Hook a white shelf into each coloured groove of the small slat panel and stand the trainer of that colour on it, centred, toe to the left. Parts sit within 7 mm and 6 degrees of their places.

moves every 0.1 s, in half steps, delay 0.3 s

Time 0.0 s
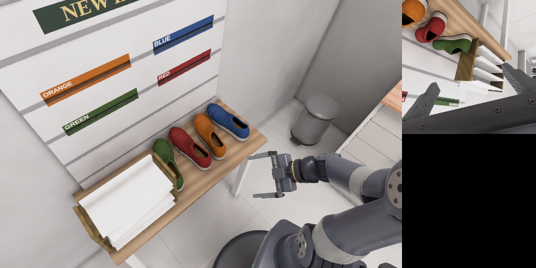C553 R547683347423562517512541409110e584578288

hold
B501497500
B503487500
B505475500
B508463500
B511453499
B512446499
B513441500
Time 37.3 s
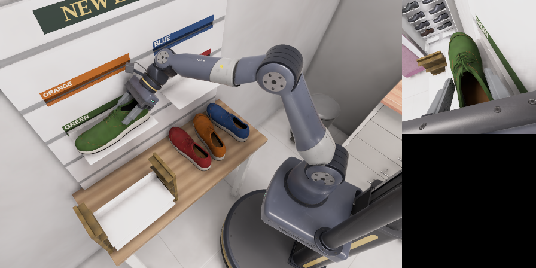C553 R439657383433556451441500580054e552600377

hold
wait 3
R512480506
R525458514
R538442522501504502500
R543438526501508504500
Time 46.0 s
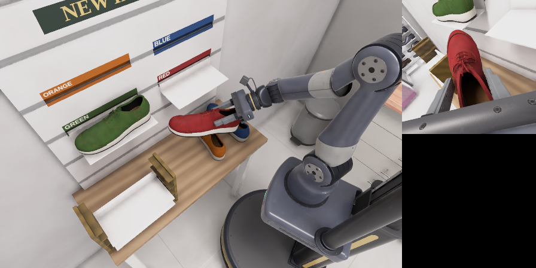C553 R516666399413545480482509598054e598579362

R488454590508476497500
R487460591508476497500
R481468590509474496500
R477486581509476496500
R475504565508480497500
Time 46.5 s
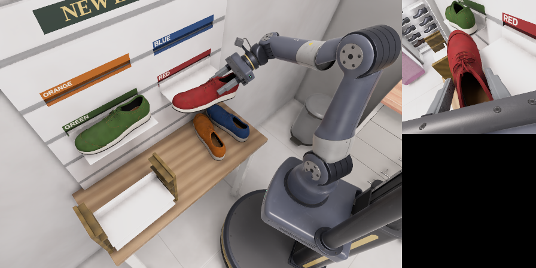C553 R515651422423550461456503590054e592584380

R476516545
R478522528500498500500
R489514513
hold
R502496499
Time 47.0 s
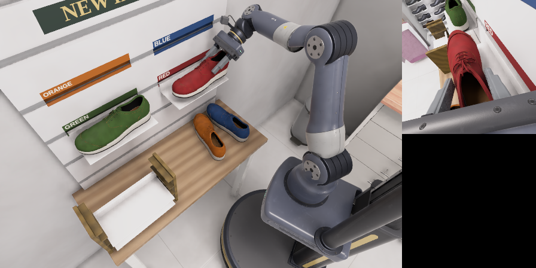C553 R509651440433556451441500581054e583593397

hold
hold
hold
R502498496
hold
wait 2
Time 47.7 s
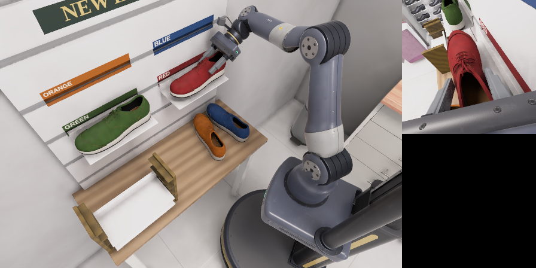C553 R508653441433556451441500581054e583594397

R491506504503500500500
R480514507504502499500
R485520506503502498500
R494516502
R500508500
hold
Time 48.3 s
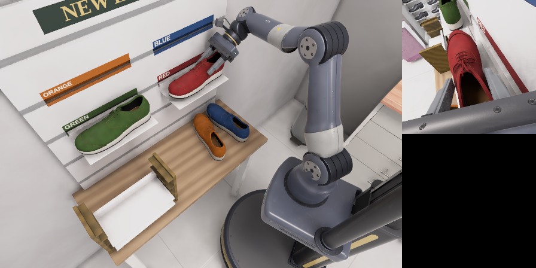C553 R505655442433557453442499581054e581595398

hold
R502500499500500500521
hold
hold
hold
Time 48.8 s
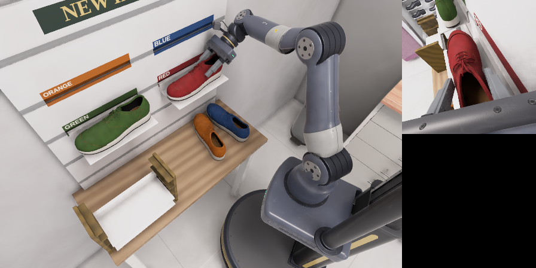C553 R504657442433558453442499582055e581595398

hold
hold
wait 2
R511482505
R523462511
R532446517498502501500
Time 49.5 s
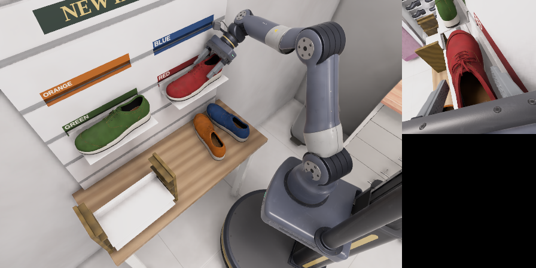C553 R504657442433558453442499582075e581595399

R531442515495504504500
R519454499490510510500
R504472478485516513460
R496476456479518515460
R492476444477520516460
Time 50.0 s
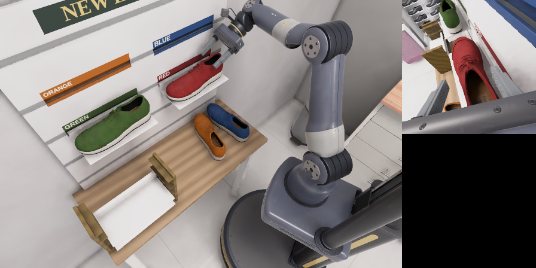C553 R511645445429554454445500584075e585593397

R492480434476522518460
R490482425476522518500
R488488422475520516500
R489496419475520516500
R486508419476520515500
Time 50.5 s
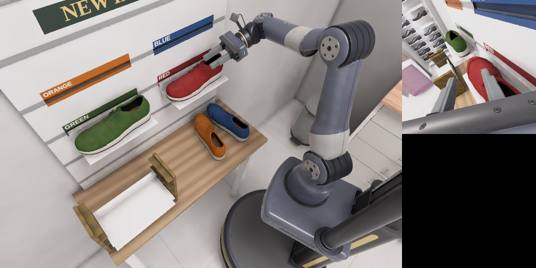C553 R509640429414532460462512592035e591585383

R485518417475520513500
R484526420472520513500
R483532421472520513500
R480538421474520512500
R478544422473520510500
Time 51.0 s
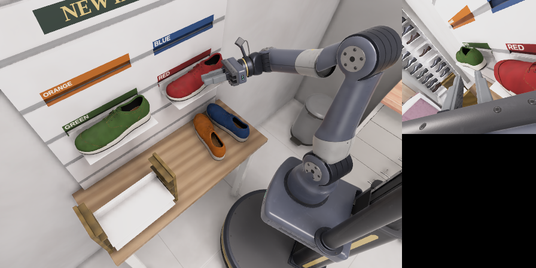C553 R504643407404511473477532592022e594580369

R480546425473520510500
R480546425471520508500
R482546424471520508500
R482548424471522508500
R482550427470522507500
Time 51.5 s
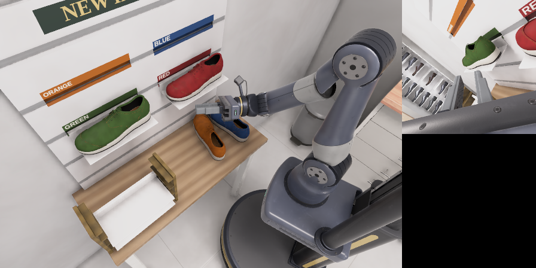C553 R499655386400497491491554584022e587581367

R483550426470522507500
R484552427473522507500
R485556425473524507500
R483556426473524507500
R485558425474524509500
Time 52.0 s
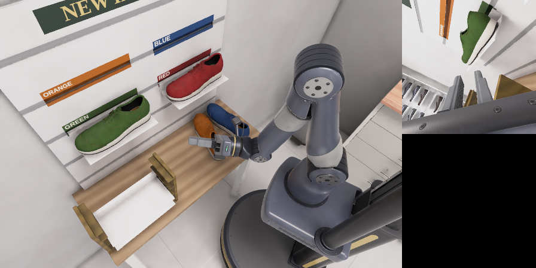C553 R494669365401491514503575567022e559590356

R484558427475524510500
R484560427475524510500
R480562431474524509500
R475566432473524510500
R470566435474524512500
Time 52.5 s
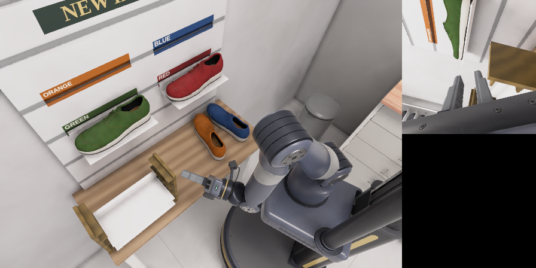C553 R489686343408490537508589545022e544607322

R467566437475524510500
R464566440475524510500
R463566438474524512500
R462564441475522510500
R466558446477520509500
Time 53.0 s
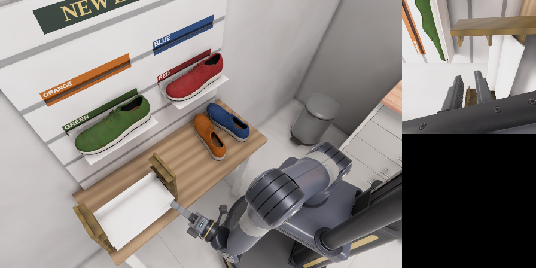C553 R481705325420493560506598520022e541626301

R472546458481516508500
R482530471487510507500
R493514487494504502500
R499502498
R500498500498500501500
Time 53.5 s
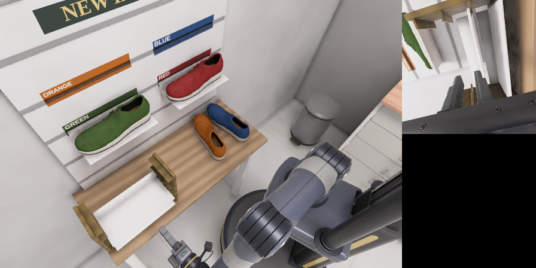C553 R473719311432499573500600501022e539643293

hold
R501498502500500500500
R499500506
R489506515
R478512528
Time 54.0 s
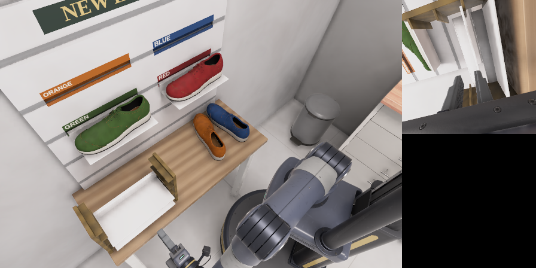C553 R473720311433500574500600500022e539643293

R466518545
R457520556
R453514558
R456504552500500500500
R466498542
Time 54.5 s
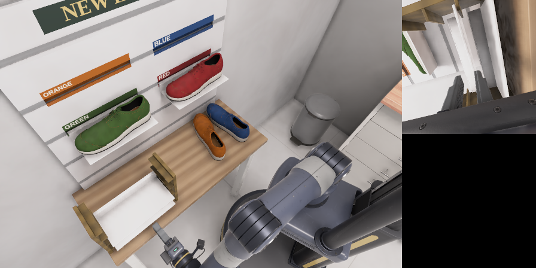C553 R465724320433500574500600500022e533647299

R475498530
R489498515
hold
hold
R500498500500500500478
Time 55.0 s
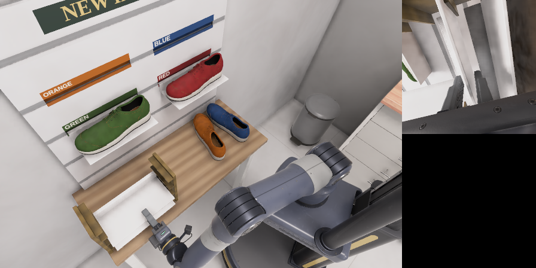C553 R456724330433500574500600500022e528648306

hold
hold
R503498500
hold
hold
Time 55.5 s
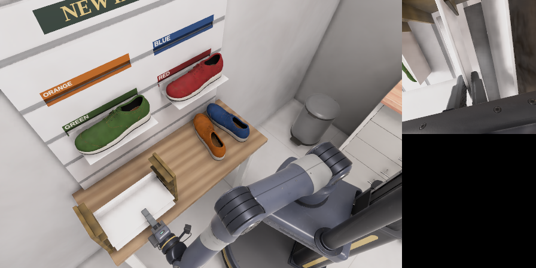C553 R456724330433500574500600500005e528648306

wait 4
R502498503
hold
hold
hold
R515494487
R531492468
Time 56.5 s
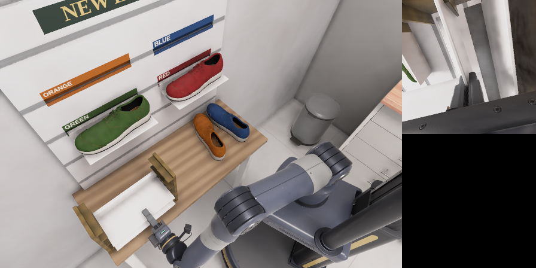C553 R456724330433500574500600500004e528648306

R547492449500502500500
R558496436
R563498430
R561498431501502502500
R556496437
R548490450
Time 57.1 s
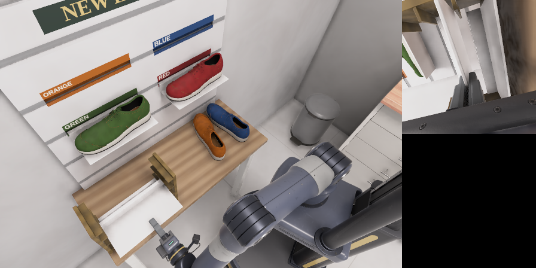C553 R468723317433500574500600500004e536646295

R531464475501500502500
R514434499502500503500
R505410514502500503500
R505400516504500502500
R504394522504500502500
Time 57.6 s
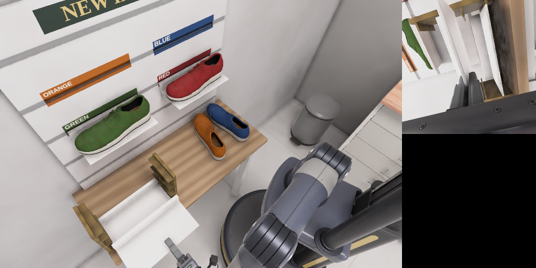C553 R480718305434499575499600501004e544640289

R498396528502500503500
R491402539
R484406546
R478412555
R473420562
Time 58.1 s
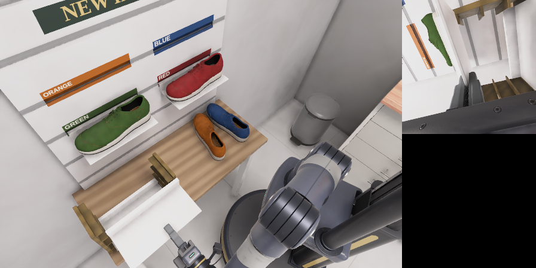C553 R480691310433496575498600503004e550618299

R470426568
R469430569500500500500
R469430569499500498500
R467432571
R466434572
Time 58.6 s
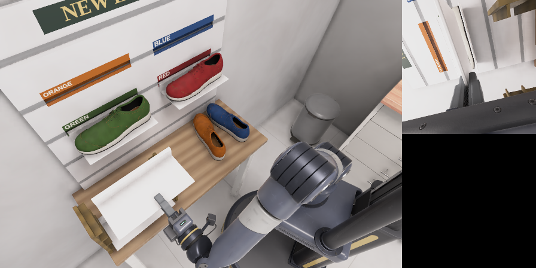C553 R472668327434496575498600503004e553602316

R465434575500500500500
R465436575497500500500
R463438576
R462442577500500500500
R460446578
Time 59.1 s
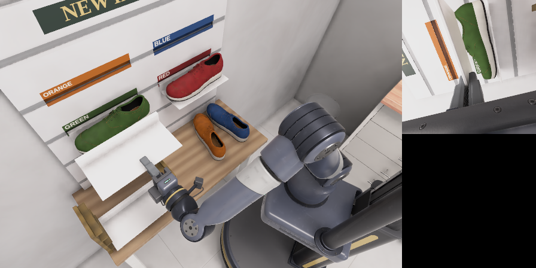C553 R462650347434498575499600502004e558593331

R457454578499500498500
R457464573
R462480557
R471494538
R486498518
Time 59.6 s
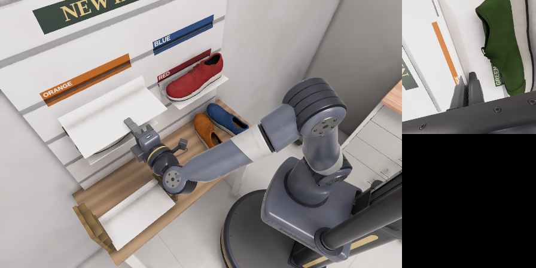C553 R450636368434500575500600500004e558591342

hold
R504498502
hold
hold
hold
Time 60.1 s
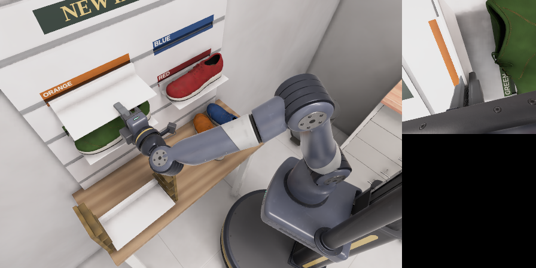C553 R444635375434500575500600500004e556593344

hold
R504498499
hold
R504498502
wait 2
R496498505498498501500
R491498509498496501500
R489498515
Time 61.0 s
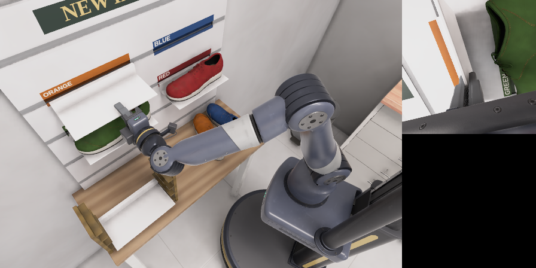C553 R444635375434500575500600500004e556592344

R489498515
R491496514497500500500
R495494511
R499500506497500500500
R501510504
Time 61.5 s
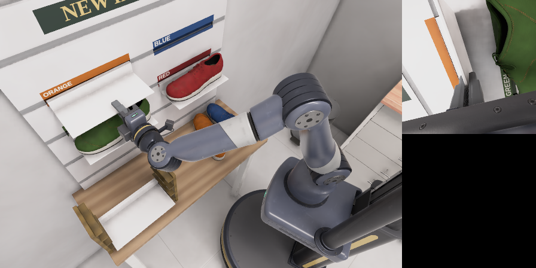C553 R441635378432501574500600499004e555593345

R502514503
R502514503
R504510499501498502500
R506506495504498502500
hold
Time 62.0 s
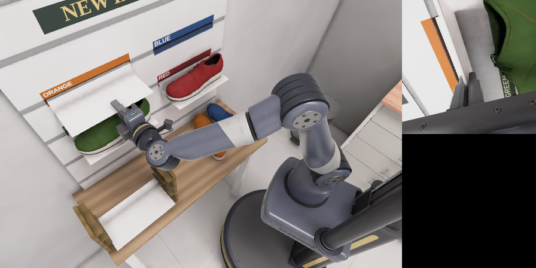C553 R441636378433502574500600498004e554594345

hold
hold
R505500494499498498518
hold
hold
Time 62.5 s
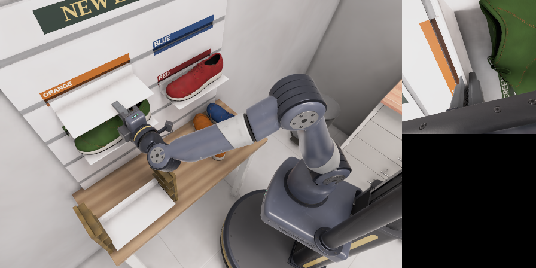C553 R441637378433500574499600499004e553594345

R503498500500500500500
hold
hold
hold
hold
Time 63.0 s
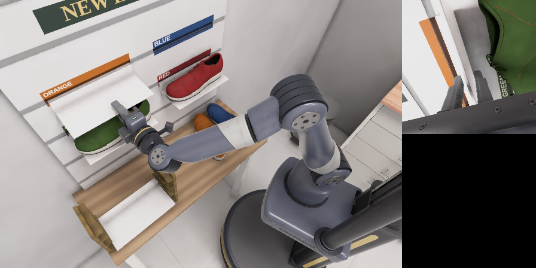C553 R441638377432500574499600499022e553594345

hold
R518498484
R536500464
R551510444
R556524430
R551544424500502500500
R542560428
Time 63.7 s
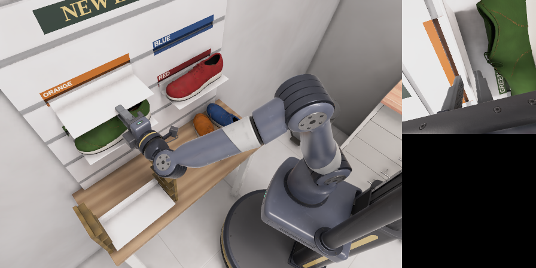C553 R448639370432500573499600499022e557592342

R537572431500502500500
R535576433
R534578434
R533580437499502498500
R530582439
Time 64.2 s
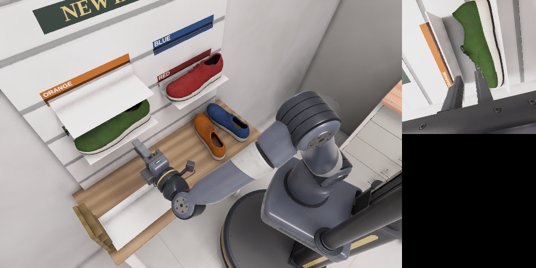C553 R459656350433500574499600499022e554596330

R528582440
R527584441
R525586445
R521592450
R516594457
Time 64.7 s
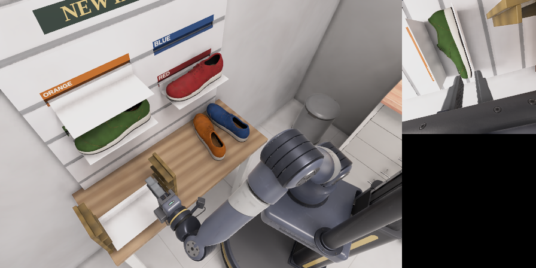C553 R468679332434501575500600499022e547609315

R509600461
R507600465500500500500
R505600469
R505602469
R504600472500500500500
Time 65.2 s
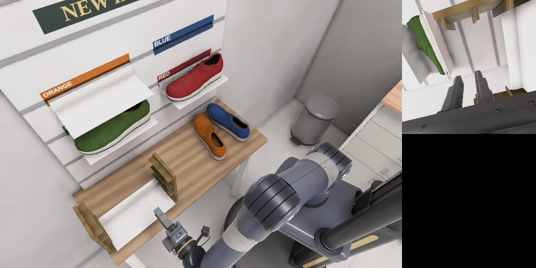C553 R471706320434500575500600500022e540630300

R506596474
R503574480
R502548489
R501524494
R502506499
